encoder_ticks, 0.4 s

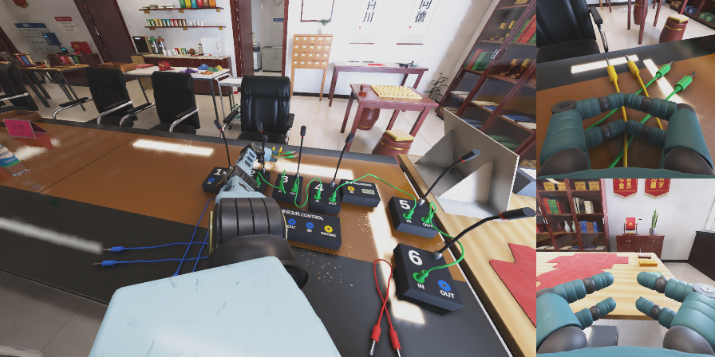R joints 1 -4 -47 116 101 74 -33, 490 -83 171, 92 -40 -4, -40 -92 1, 24, tips 19 -20 109, 19 20 109, -19 20 109, -19 -20 109. L joints -12 59 51 32 87 -31 39, 266 908 15, 58 63 -51, 73 -68 0, 0, tips 19 4 110, 19 -6 111, -19 -7 109, -19 6 109. Torso joints 594. Base. Head 78 40. Camera 69 84 545, 16 75 -64, 98 -21 0
2064,2000,1514,3373,3195,2886,1671,24,19,-20,109,19,20,109,-19,20,109,-19,-20,109,1913,2714,2623,2414,3040,1692,2487,0,19,4,110,19,-6,111,-19,-7,109,-19,6,109,594,0,0,2048,2932,2499

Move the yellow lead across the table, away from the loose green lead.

2063,2001,1515,3375,3197,2885,1671,25,19,-21,109,19,20,109,-19,20,109,-19,-20,109,1829,2708,2651,2498,3009,1690,2583,0,19,-5,103,19,7,99,-19,5,100,-19,-5,101,594,0,0,2048,2932,2499
